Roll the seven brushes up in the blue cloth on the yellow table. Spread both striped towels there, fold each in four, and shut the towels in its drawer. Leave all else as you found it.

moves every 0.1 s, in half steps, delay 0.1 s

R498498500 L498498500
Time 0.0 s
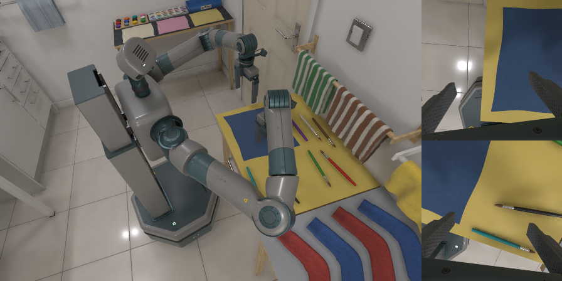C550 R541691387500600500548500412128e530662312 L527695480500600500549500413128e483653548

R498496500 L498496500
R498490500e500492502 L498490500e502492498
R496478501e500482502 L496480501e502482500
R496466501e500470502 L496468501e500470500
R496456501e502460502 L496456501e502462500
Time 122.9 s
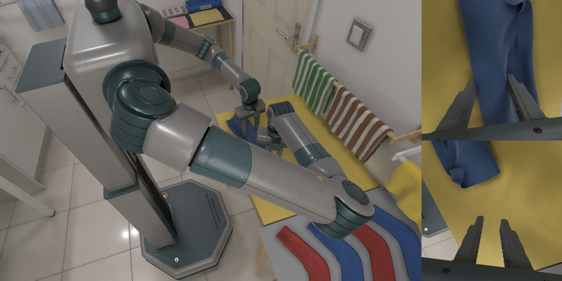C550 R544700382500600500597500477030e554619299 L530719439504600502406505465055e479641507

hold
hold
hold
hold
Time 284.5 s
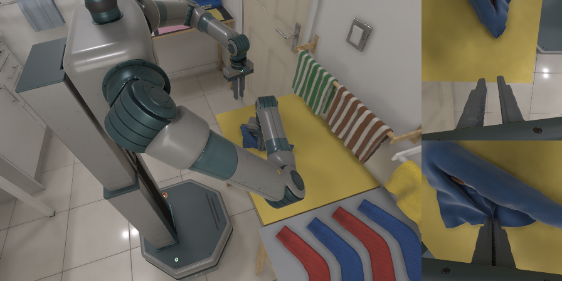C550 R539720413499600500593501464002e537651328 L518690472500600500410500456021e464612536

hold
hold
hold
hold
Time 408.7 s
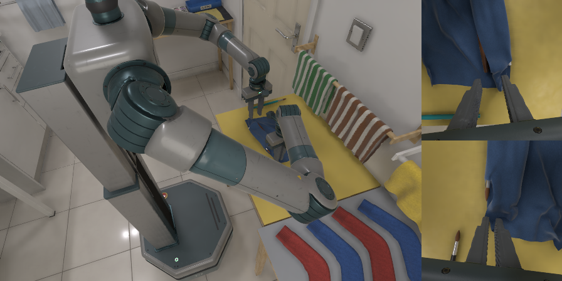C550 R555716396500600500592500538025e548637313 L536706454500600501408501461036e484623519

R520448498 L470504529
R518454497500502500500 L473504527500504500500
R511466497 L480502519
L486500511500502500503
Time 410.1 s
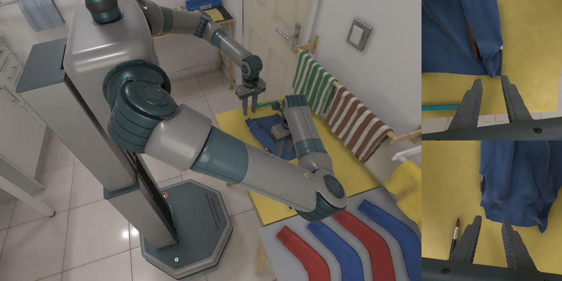C550 R559706396500600500593500537037e551632311 L530708460500600500407500463033e477622524

L499530498500496500500
L501534498500496500500
R498498499 L501536498500496500500
L499534498501496498500
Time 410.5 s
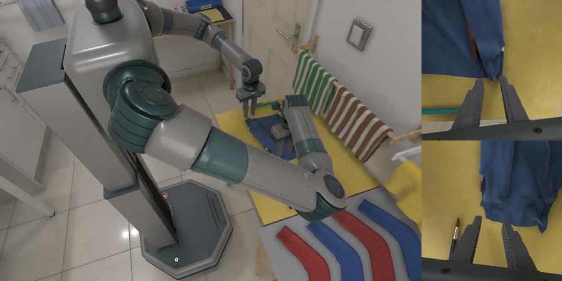C550 R559706396500600500593500537037e551632311 L530713460499600500408499461029e477625522

L499528498501496498500
L499522498501496498503
L499514498
L498508499500498500494
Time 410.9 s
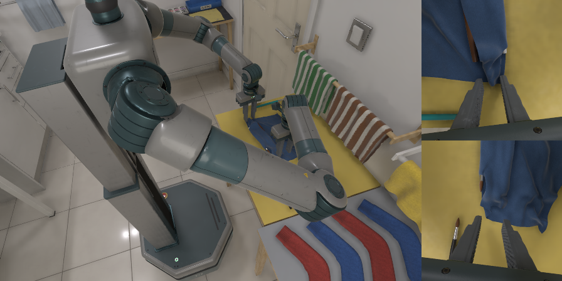C550 R559706396500600500593500537037e551632311 L531718460500600500409500459032e476627521

hold
L500500500500500500495
hold
L501498498500500500495
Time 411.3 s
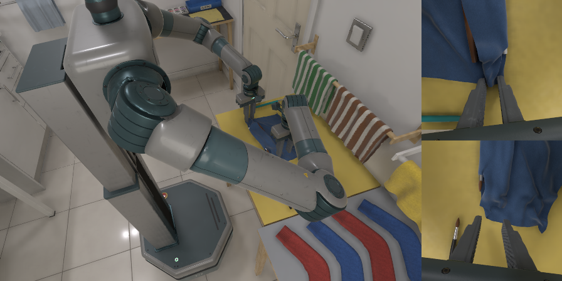C550 R559706396500600500593500537037e551632311 L530719460500600500409500458021e476628521

hold
hold
hold
L498498499500500500494
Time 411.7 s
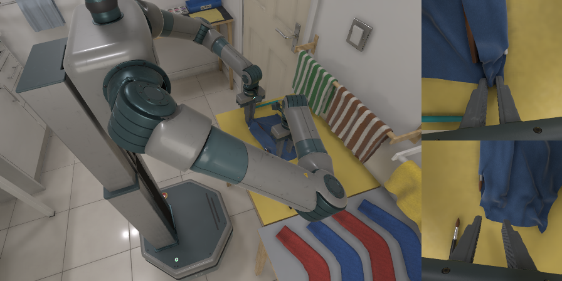C550 R559706396500600500593500537037e551632311 L531719460500600500409500458016e476628521

hold
L498498499500500500497
hold
hold
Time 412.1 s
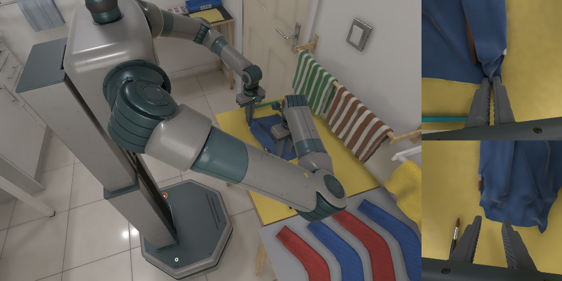C550 R559706396500600500593500537037e551632311 L531719460499600500409500458007e476628521

hold
hold
hold
hold
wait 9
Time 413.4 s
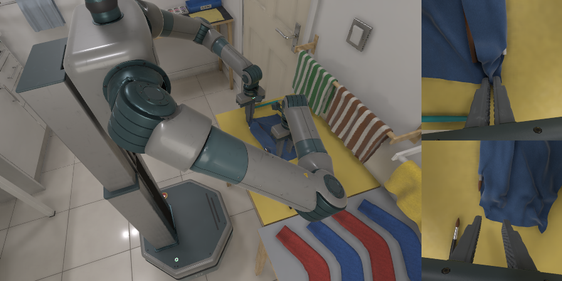C550 R559706396500600500593500537037e551632311 L531719460499600500409499458007e476628521

hold
hold
hold
hold
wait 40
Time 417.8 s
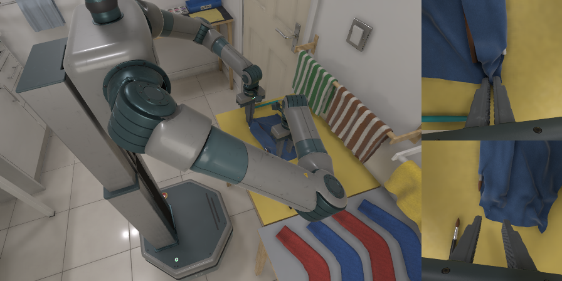C550 R559706396500600500593500537037e551632311 L531719460499600500409499458007e476628521

L498494499
L498490499
L497486497
L497484497
L495484496
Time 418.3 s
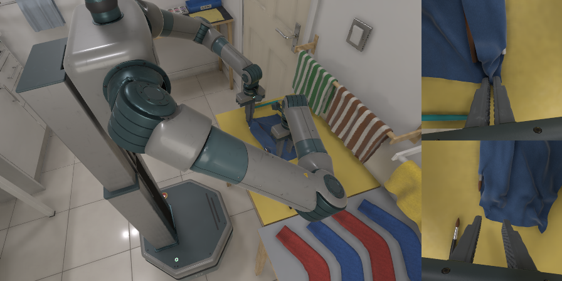C550 R559706396500600500593500537037e551632311 L531718460499600500409500458007e476627521

L492482498
L489480497
L487480494
L485480493
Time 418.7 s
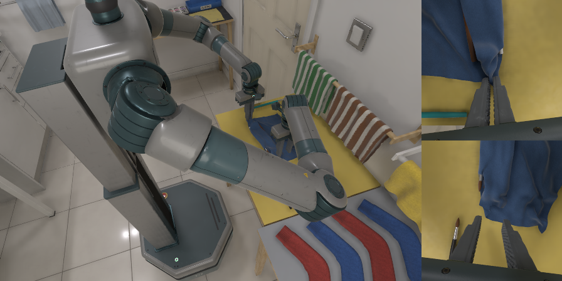C550 R559706396500600500593500537037e551632311 L530715459500600500409500458007e476626522

L485482493
L483482493
L483484493
L484484491
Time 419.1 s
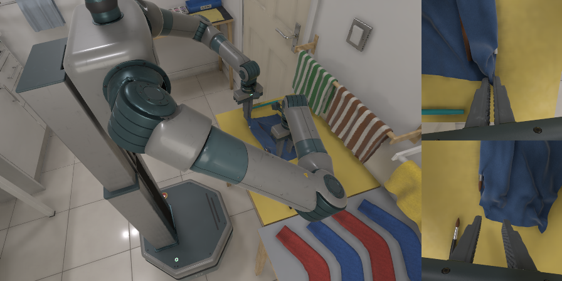C550 R559706396500600500593500537037e551632311 L527712459500600500409500458007e476626523

L486484492e503490505
L485484493
L487486494
L489486495
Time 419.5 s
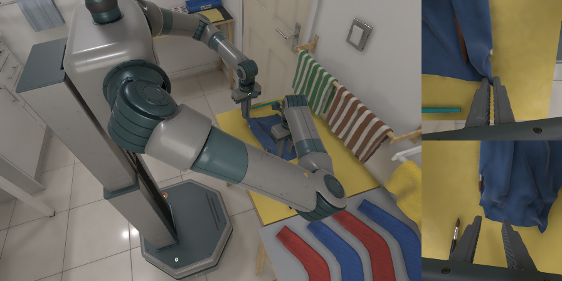C550 R559706396500600500593500537037e551632311 L525710457500600500409500458007e475625523

L491488495
hold
hold
hold
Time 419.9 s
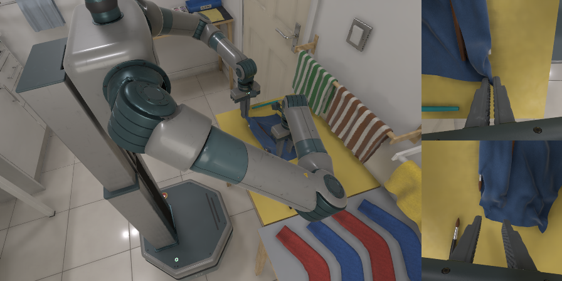C550 R559706396500600500593500537037e551632311 L524709457500600500409500458007e475624524

hold
R492498506500500500503
R484500512500500500497
R473502519500498500500
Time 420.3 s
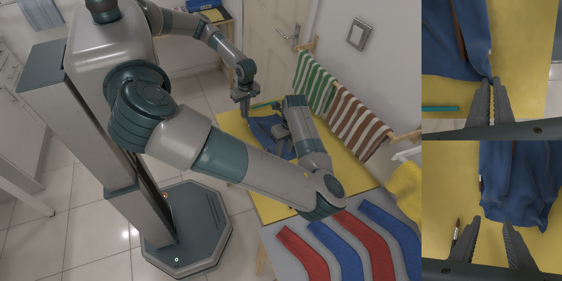C550 R559706396500600500593500537040e551632312 L524709457499600500409500458007e475624524

R465502525500498500493
R460502530500496500500
R457502531
R457502531
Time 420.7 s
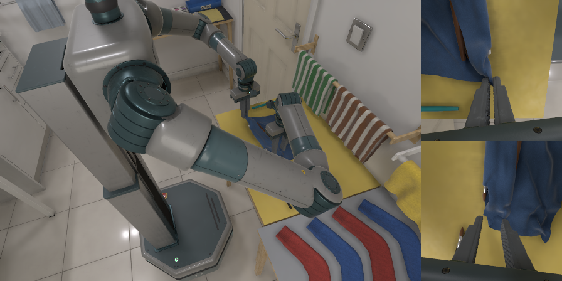C550 R554706400500600500592500538033e550633315 L524709457499600500409499458007e475624524

R457502531500498500500
R463502526500498500500
R468502522500498500503
R479500515
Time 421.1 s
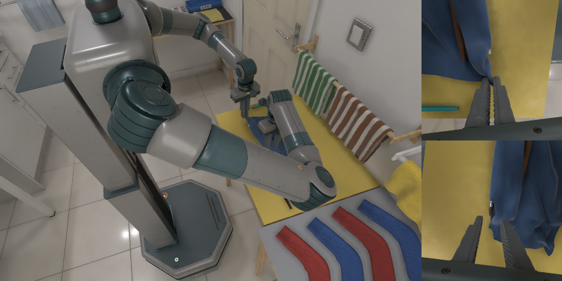C550 R548707405500600500592500539033e549636320 L524709457499600500409499458007e475624524

R488500507500498500494
hold
hold
R498498499500500500500
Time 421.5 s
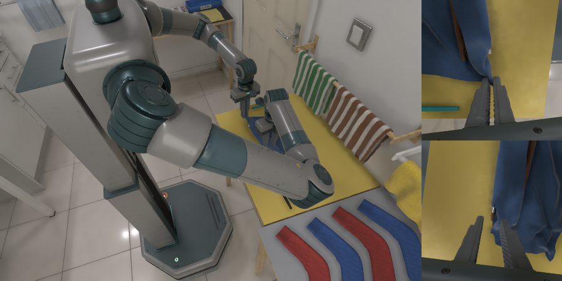C550 R546707406500600500591500540030e549637322 L524709457499600500409499458007e475624524

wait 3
R499512502500500500492
R498524506500498500483
R498536508
R498538508
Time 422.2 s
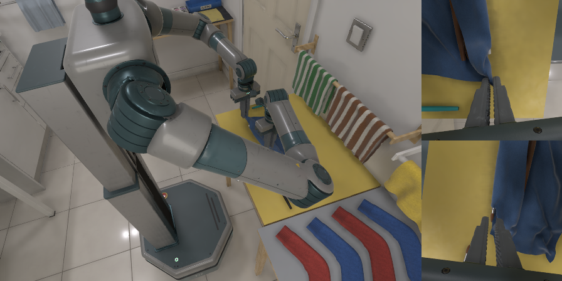C550 R546709407500600500591500540013e548637322 L524709457499600500409499458007e475624524

R498528506500498500500
hold
hold
hold
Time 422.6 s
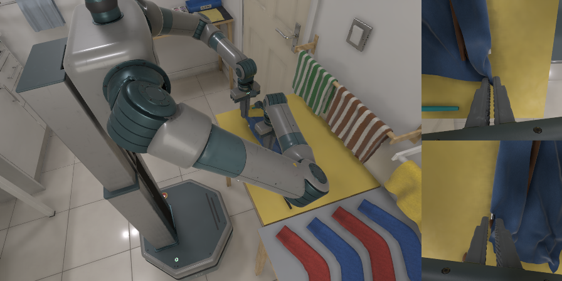C550 R546714408500600499591501541013e547639324 L524709457499600500409499458007e475624524

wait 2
R499500498
R499502498
R499504498
R499506498
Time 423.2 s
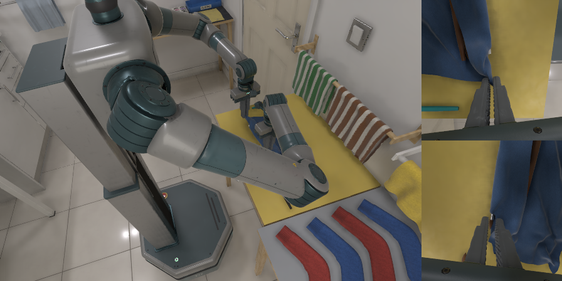C550 R546714408500600499591500542013e547639324 L524709457499600500409499458007e475624524

R498508499
R498510499
R498510499
R498510499
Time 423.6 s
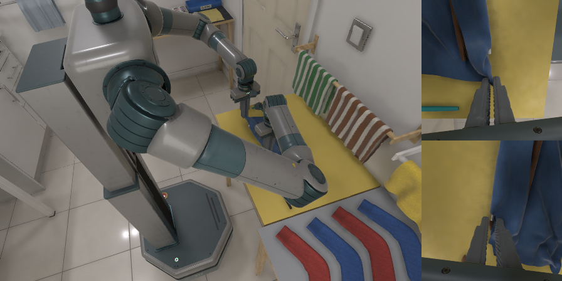C550 R546716408500600499591501541013e547640324 L524709457499600500409499458007e475624524

R498510499
R498510499
R499508498
R499508498
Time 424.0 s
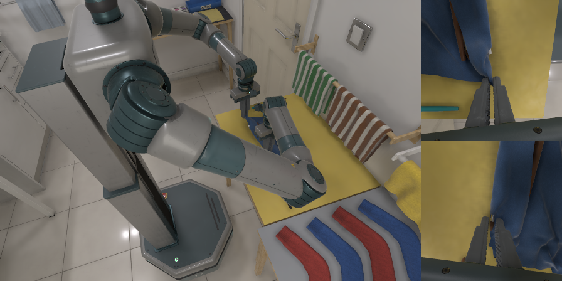C550 R546717408500600499591501541013e546641324 L524709457499600500409500458007e475624524

R499498498
hold
hold
hold
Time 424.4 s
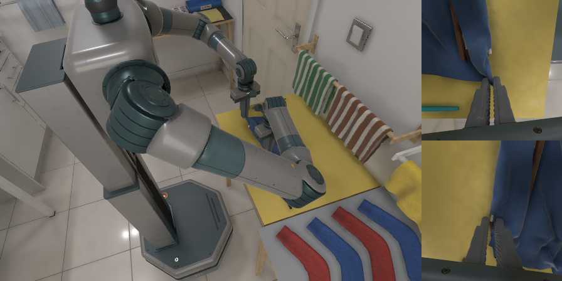C550 R546717408500600500591500542013e546641324 L524709457499600500409499458007e475624524

hold
hold
hold
hold
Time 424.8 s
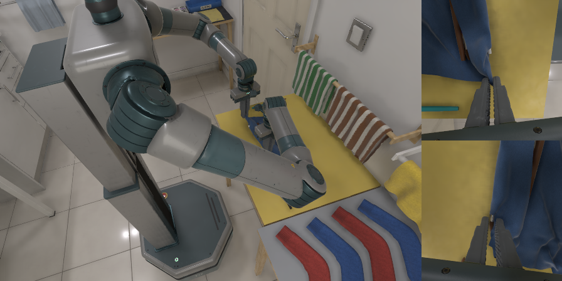C550 R546717408500600499591500541013e546641324 L524709457499600500409499458007e475624524

R499496498
R499494498
R499492498
R498490499
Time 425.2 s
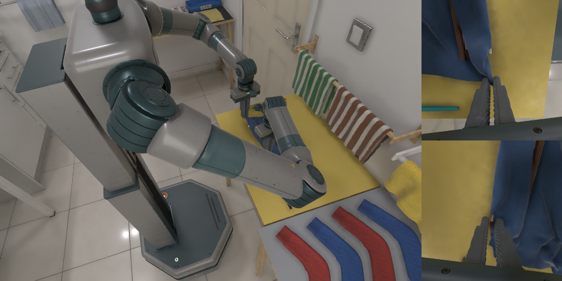C550 R546717408500600499591500542013e546641324 L524709457499600500409499458007e475624524

R500488500
R501486498
R501486498
R503486497
